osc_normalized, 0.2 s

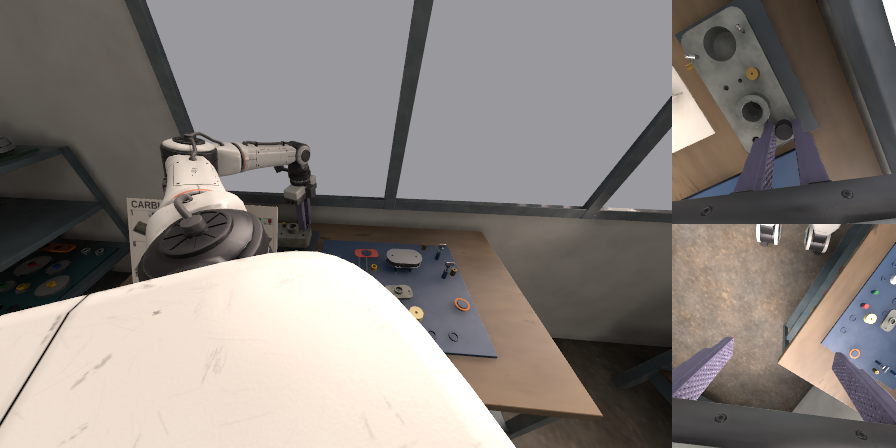R 441 5 423, 0 0 -100, 0 100 0, 128. L 216 725 85, 0 0 -100, 68 73 0, 22. Base. Head 70 38. Camera 100 81 585, 27 74 -61, 94 -34 0

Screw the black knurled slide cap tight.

[0.000, 0.000, 0.000, 0.000, 0.000, 0.000, -1.00, 0.000, 0.000, 0.000, 0.001, 0.000, 0.301, 0.42, 0.000, 0.000, 0.000, 0.000, 0.000]
